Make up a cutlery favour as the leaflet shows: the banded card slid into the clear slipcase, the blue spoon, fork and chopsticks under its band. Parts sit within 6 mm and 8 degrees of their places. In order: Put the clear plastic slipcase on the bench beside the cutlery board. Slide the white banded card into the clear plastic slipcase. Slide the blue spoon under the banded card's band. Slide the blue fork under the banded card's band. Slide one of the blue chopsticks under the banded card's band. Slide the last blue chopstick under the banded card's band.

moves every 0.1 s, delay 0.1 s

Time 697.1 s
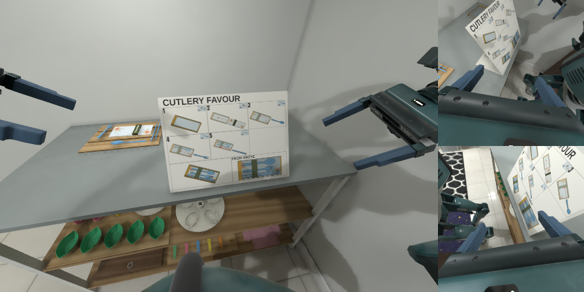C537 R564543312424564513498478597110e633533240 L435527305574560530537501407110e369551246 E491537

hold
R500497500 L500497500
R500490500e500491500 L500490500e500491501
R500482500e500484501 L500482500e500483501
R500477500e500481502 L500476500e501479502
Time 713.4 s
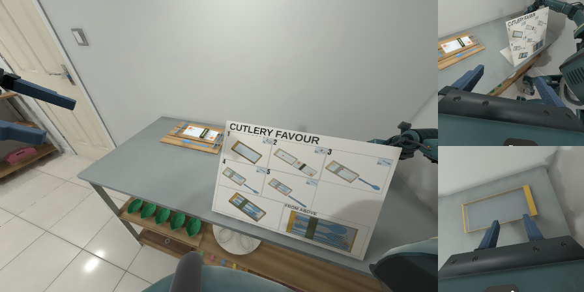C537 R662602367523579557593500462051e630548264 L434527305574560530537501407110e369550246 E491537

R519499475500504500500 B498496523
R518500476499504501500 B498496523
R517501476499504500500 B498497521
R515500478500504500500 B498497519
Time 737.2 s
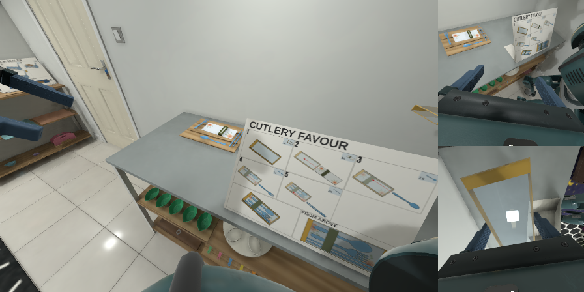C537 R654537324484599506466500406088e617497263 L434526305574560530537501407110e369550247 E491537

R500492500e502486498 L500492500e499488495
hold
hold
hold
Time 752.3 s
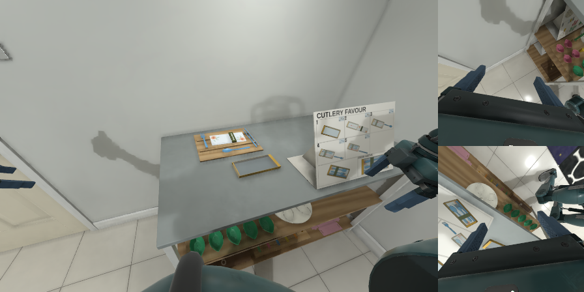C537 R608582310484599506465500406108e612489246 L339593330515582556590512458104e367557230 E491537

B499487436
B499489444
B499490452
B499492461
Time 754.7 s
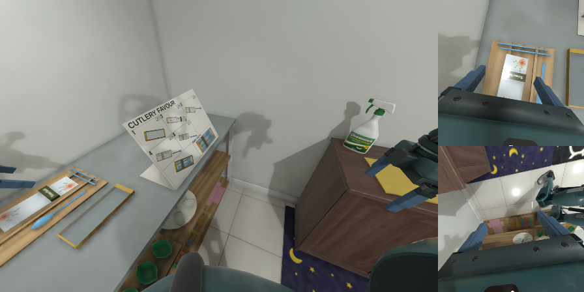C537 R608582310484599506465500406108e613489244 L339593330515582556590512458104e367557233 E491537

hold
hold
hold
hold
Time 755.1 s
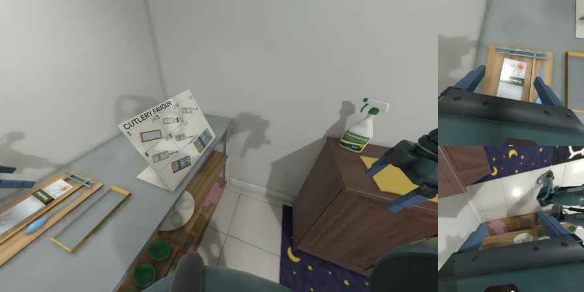C537 R608582310484599506465500406108e614489244 L339593330515582556590512458104e368557234 E491537

hold
E506500
E527501
E559503
E593505
E621507
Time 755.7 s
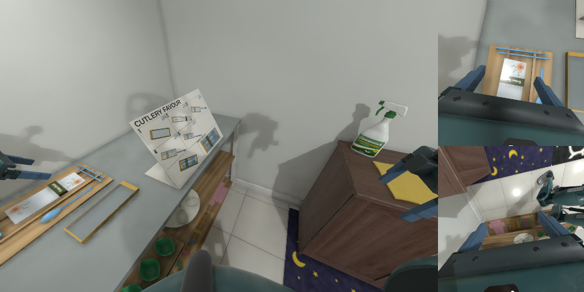C537 R615581300485599507457500410108e615489233 L349593344520582554586512450104e369557246 E496537

E635508
E635507
E620506
E590505
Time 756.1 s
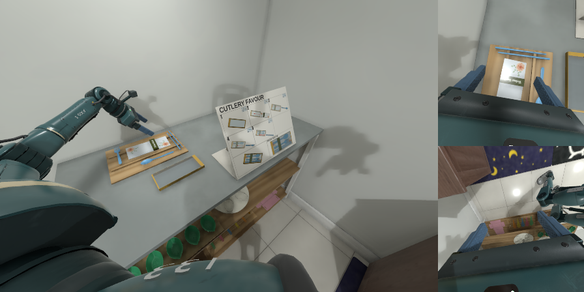C539 R636581231490599514417500444108e602488174 L430592405545582536548512413104e397556311 E527539

E554503
hold
hold
hold
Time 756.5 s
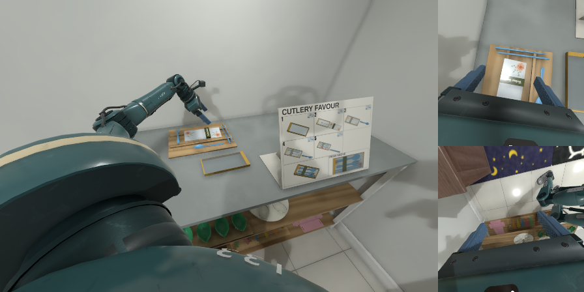C540 R631580190495599516404500472108e580488146 L487592419554582521519512403104e428556339 E544540

hold
hold
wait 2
Le503506500
Le506512500
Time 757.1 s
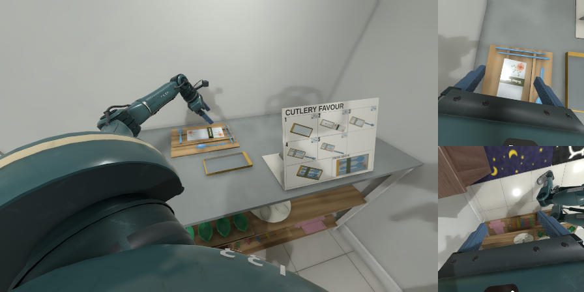C540 R631580189495599516404500473108e580488145 L489592419554582520518512402104e429556340 E545540

Le507514500
Le508514500
Le509514500
Le510514499
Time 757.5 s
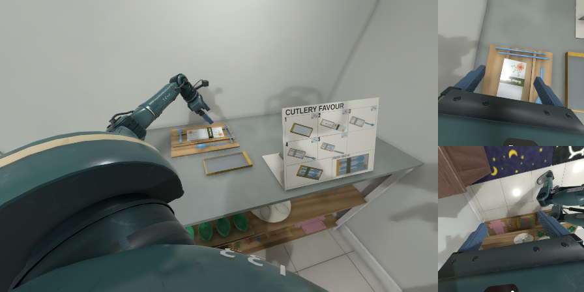C540 R631580189495599516404500473108e579488145 L489592419554581520518512402104e431561339 E545540

hold
hold
hold
hold
L500507499
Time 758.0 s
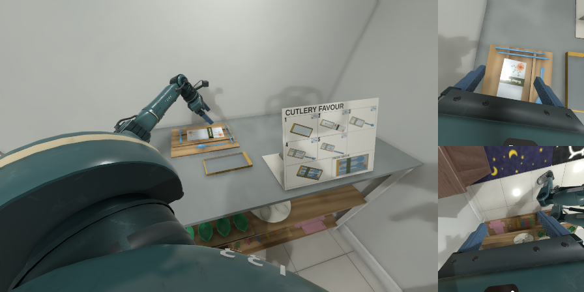C540 R631581189495599516404500473108e580488145 L489592419554581520518512402104e434565339 E545540

L500516498
L501528498e501513495
L501534497499500500500
L501531497
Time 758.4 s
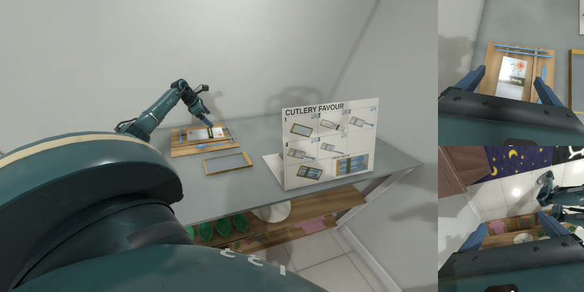C540 R631581189495599516404500473108e580488145 L489599418554582520518512402104e434568338 E545540

L500521498
L501511498
hold
hold
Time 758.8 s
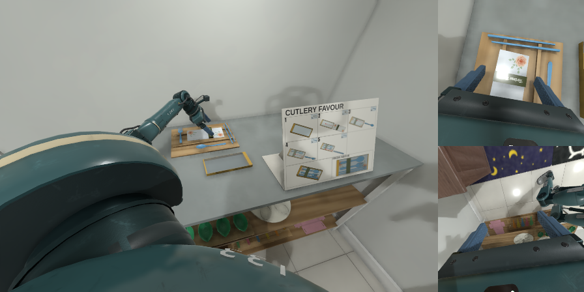C540 R631581189495599516404500473108e580488145 L490609417554582520518511402104e434572336 E545540

hold
hold
L500502501500499500494
L500505501
L500509500
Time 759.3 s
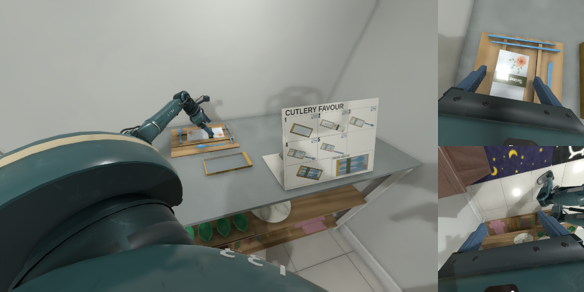C540 R631581189495599516404500473108e580488145 L490609417554582520519511403098e434572336 E545540

L500511500499500501500
L500512500
L500511500500500500500
L500508500
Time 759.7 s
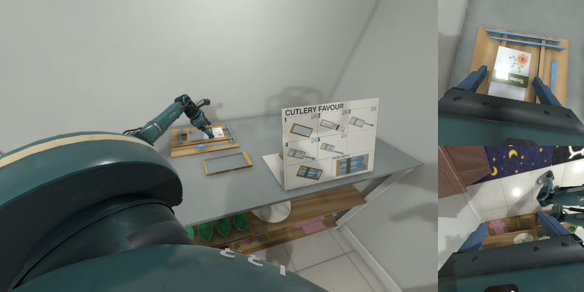C540 R631581189495599516404500473108e580488145 L490614417553582519519511402098e435573336 E545540

L500504500
L500502500
hold
L500500500500500500460
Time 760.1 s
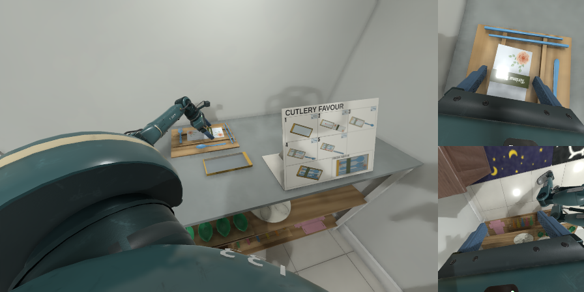C540 R631581189495599516404500473108e580488145 L490615417554582520519511402098e435574336 E545540

L500500500500500500460
L500500500500500500460
L500500500500500500460
L500500500500500500460
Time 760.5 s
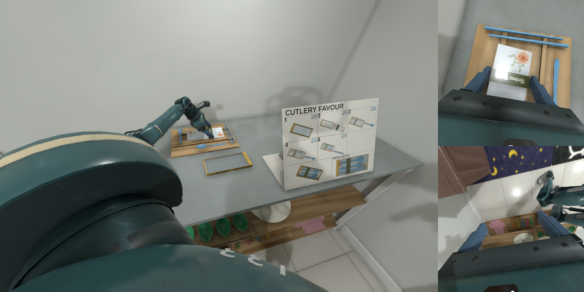C540 R631581189495599516404500473108e580488145 L490615417554582520519511402081e435574336 E545540

L500500500500500500490
L500500500500500500490
L500500500500500500490
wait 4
L500494500
L499488498
L499482490
L498479480499500500500
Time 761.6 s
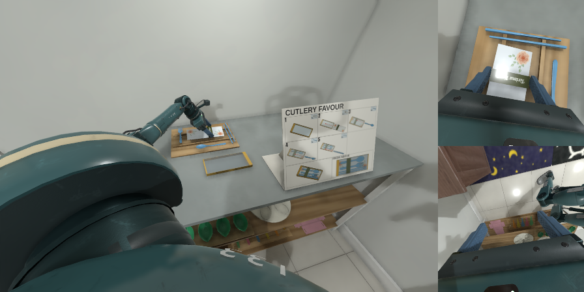C540 R631581189495599516404500473108e580488145 L490613417554582520519511402081e434573336 E545540

L495482467498499500500e467496483
L495488456498499499500e465503476
L495493448497499499500e468511470
L494495445497499499500e472514467
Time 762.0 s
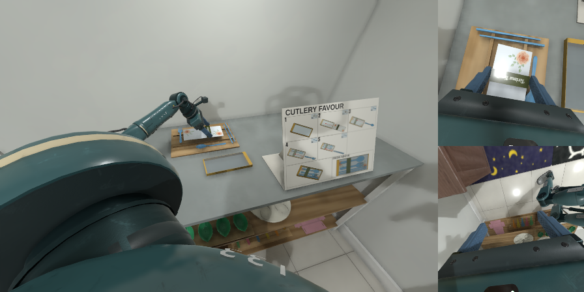C540 R631580189495599516404500473108e580488145 L488606404554582519521510403081e421572329 E545540

L493498444497499499500e473513464
L493500444497499499500e477513463
L492502443497499499500
L492503443497499499500
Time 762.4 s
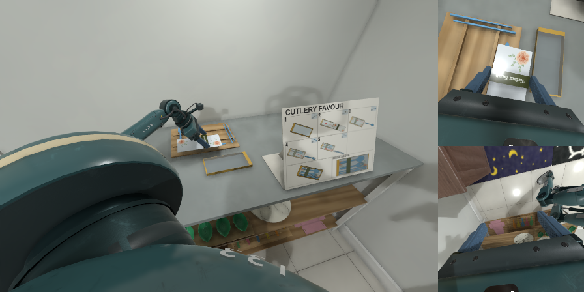C540 R631580189495599516404500473108e579487145 L485604381555582518523506403081e410577314 E545540

L492506444497499500500
L493508445497499500500
L494512453497499499500
L495515463497499499500
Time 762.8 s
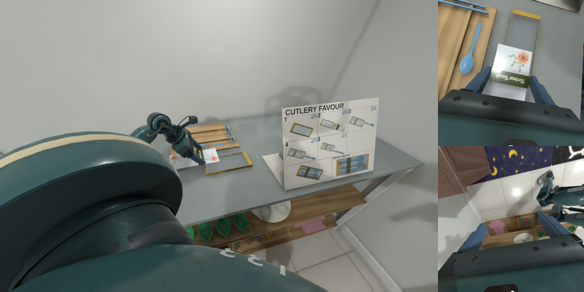C540 R631580189495599516404500473108e579487145 L482606357555582516525503403081e405585295 E545540

L497514478
L499512490
L500507497
hold
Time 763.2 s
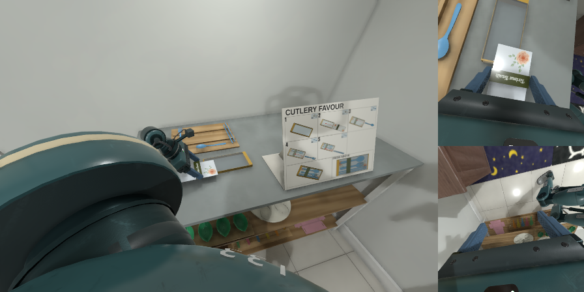C540 R631580189495599516404500473108e579488145 L481611346555582515526500403081e404588283 E545540

hold
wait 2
L496500501
L491501503500501500500
L483501505500503500500
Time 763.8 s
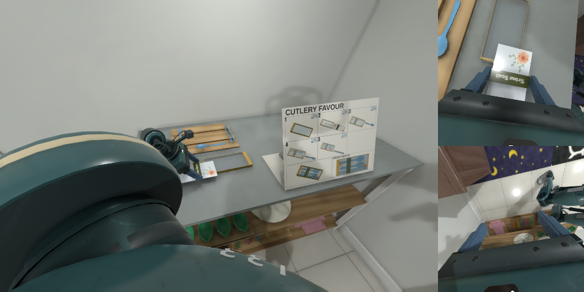C540 R631580189495599516404500473108e579487145 L480612346555582514525500403081e404588283 E545540

L476501506500504500500
L473502507500504500500
L475504507500504500500
L482508507
